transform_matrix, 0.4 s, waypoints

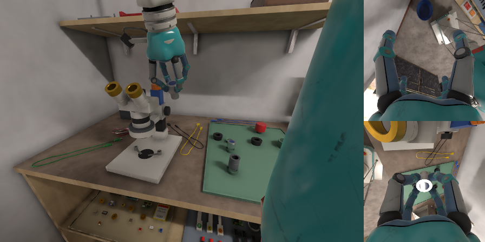R 368 -343 287, 15 -39 -91, -42 -86 30, 26, tips 0 -20 123, 19 0 123, 0 20 122, -20 0 123. L 373 302 486, -5 1 -100, 28 -96 -2, 126, tips 0 73 123, 73 0 123, 0 -73 123, -73 0 123. Base. Head -53 24. Camera 132 -74 342, 55 -73 -41, -80 -61 0
right matrix: 0.897 -0.416 0.152 0.368 -0.333 -0.859 -0.390 -0.343 0.292 0.299 -0.908 0.287; gripper: 0.026; thumb: 0.000 -0.020 0.123; index: 0.019 0.000 0.123; middle: 0.000 0.020 0.122; ring: -0.020 0.000 0.123
left matrix: 0.960 0.275 -0.047 0.373 0.276 -0.961 0.006 0.302 -0.043 -0.018 -0.999 0.486; gripper: 0.126; thumb: 0.000 0.073 0.123; index: 0.073 0.000 0.123; middle: 0.000 -0.073 0.123; ring: -0.073 0.000 0.123
base: 0.000 0.000 0.000
head: -0.919 0.420

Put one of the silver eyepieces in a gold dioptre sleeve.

right matrix: 0.872 -0.450 0.195 0.397 -0.299 -0.803 -0.515 -0.256 0.388 0.391 -0.834 0.333; gripper: 0.012; thumb: 0.000 -0.006 0.116; index: -0.003 0.001 0.112; middle: 0.000 0.003 0.114; ring: 0.002 0.001 0.112
left matrix: 0.960 0.275 -0.046 0.374 0.276 -0.961 0.005 0.303 -0.043 -0.017 -0.999 0.486
